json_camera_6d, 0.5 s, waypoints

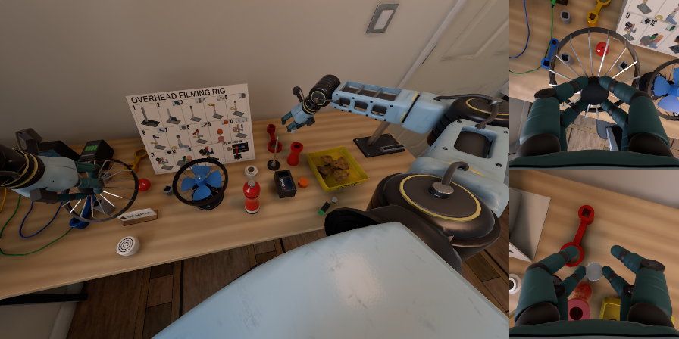R 156 -188 703, -21 17 96, 89 -37 26, 44, tips 18 -30 131, 19 31 131, -19 19 135, -19 -19 134. L -400 39 404, -17 27 95, 90 -35 26, 13, tips 20 14 129, 19 -15 130, -19 -16 130, -19 16 130. Base. Head -31 54. Camera 1390, 0 -58 -81
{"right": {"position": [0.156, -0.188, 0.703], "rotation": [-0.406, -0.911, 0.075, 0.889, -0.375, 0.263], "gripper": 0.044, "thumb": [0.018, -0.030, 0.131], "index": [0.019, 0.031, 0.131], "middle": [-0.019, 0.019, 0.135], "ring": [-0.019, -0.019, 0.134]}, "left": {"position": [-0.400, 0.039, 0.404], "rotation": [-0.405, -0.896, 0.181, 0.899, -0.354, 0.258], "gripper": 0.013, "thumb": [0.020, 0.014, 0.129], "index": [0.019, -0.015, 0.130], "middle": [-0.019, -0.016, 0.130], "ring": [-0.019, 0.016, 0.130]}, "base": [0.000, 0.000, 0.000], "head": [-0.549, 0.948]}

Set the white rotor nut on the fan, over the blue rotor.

{"right": {"position": [0.074, -0.190, 0.595], "rotation": [-0.520, -0.853, 0.042, 0.811, -0.477, 0.340], "gripper": 0.044, "thumb": [0.018, -0.030, 0.131], "index": [0.019, 0.031, 0.131], "middle": [-0.019, 0.007, 0.130], "ring": [-0.019, -0.006, 0.130]}, "left": {"position": [-0.399, 0.039, 0.404], "rotation": [-0.405, -0.896, 0.181, 0.899, -0.355, 0.257], "gripper": 0.000, "thumb": [0.018, -0.007, 0.119], "index": [0.019, 0.019, 0.109], "middle": [-0.019, 0.019, 0.108], "ring": [-0.019, -0.018, 0.109]}, "base": [0.000, 0.000, 0.000], "head": [-0.548, 0.949]}
